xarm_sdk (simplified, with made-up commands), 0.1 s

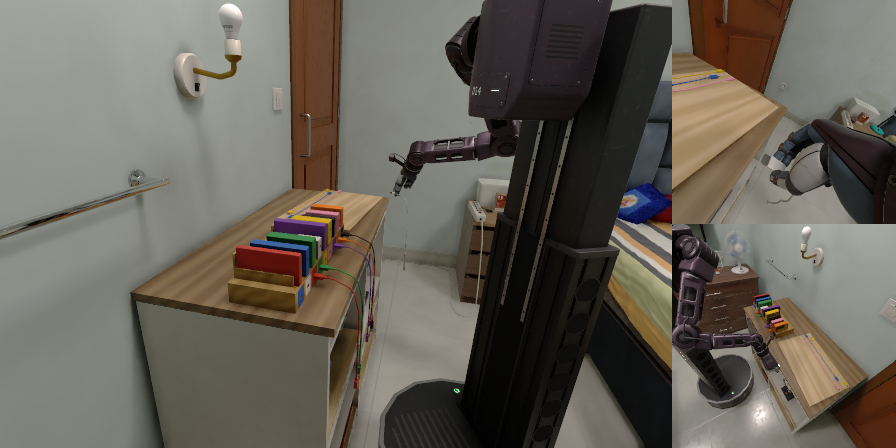R 71 -536 879, 27 -13 -95, -42 -91 0, 11, tips 12 29 104, 20 52 105, 6 53 105, -8 36 47, -18 35 43. Base. Camera 560 661 1214, -20 -92 -34, -98 20 3
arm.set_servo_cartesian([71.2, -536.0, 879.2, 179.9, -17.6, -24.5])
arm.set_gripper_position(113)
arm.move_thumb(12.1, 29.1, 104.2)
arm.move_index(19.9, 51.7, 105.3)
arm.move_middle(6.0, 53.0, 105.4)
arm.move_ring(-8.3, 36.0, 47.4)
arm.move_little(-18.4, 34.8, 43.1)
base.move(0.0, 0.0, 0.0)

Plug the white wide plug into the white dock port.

arm.set_servo_cartesian([72.1, -536.4, 879.5, 179.9, -17.6, -24.5])
arm.set_gripper_position(0)
arm.move_thumb(15.4, 48.6, 96.7)
arm.move_index(18.0, 40.1, 101.2)
arm.move_middle(4.7, 43.6, 100.9)
arm.move_ring(-8.4, 36.2, 47.2)
arm.move_little(-17.9, 34.1, 43.8)
base.move(0.0, 0.2, 0.0)
